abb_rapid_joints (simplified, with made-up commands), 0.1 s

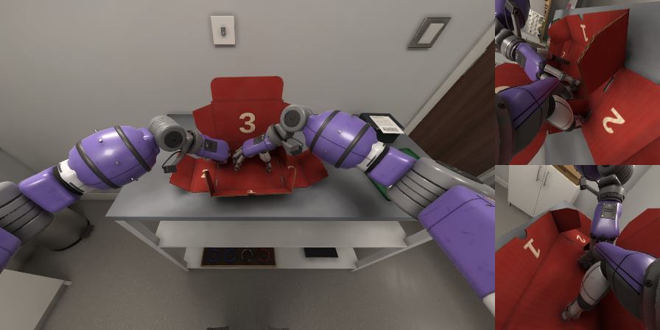R joints 92 28 -68 80 90 -64 -45, 545 -18 16, 1 3 -100, 9 100 3, 94, tips 13 -7 123, 21 102 125, 3 101 126, -13 103 121. L joints 85 43 -65 97 69 -50 -55, 582 103 21, 52 8 -85, -1 100 9, 0, tips 15 -40 123, 21 -53 125, 4 -50 123, -11 -47 119. Torso joints 385. Base. Head 0 48. Camera 173 0 444, 67 0 -74, 0 -100 0
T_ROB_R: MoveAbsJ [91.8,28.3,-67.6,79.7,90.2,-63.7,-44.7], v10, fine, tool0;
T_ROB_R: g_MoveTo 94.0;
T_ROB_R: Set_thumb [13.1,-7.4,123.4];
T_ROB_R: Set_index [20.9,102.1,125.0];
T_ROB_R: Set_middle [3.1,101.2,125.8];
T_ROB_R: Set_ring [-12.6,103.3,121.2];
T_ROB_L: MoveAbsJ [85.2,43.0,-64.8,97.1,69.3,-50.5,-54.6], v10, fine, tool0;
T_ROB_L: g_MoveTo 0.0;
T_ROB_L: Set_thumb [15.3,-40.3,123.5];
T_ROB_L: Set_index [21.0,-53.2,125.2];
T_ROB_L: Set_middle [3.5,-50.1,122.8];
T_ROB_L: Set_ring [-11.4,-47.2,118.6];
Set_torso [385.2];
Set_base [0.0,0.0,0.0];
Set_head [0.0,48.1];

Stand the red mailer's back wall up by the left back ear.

T_ROB_R: MoveAbsJ [94.8,29.7,-69.0,80.9,93.0,-66.6,-45.0], v150, fine, tool0;
T_ROB_R: g_MoveTo 83.0;
T_ROB_R: Set_thumb [15.1,1.6,125.4];
T_ROB_R: Set_index [20.9,95.1,125.0];
T_ROB_R: Set_middle [3.1,94.2,125.8];
T_ROB_R: Set_ring [-12.6,96.3,121.2];
T_ROB_L: MoveAbsJ [84.7,41.9,-65.6,94.1,70.0,-50.2,-56.7], v150, fine, tool0;
T_ROB_L: Set_thumb [20.1,-73.0,105.6];
T_ROB_L: Set_index [19.7,-32.8,115.1];
T_ROB_L: Set_middle [4.4,-44.2,119.9];
T_ROB_L: Set_ring [-11.9,-48.6,119.5];
Set_torso [384.0];
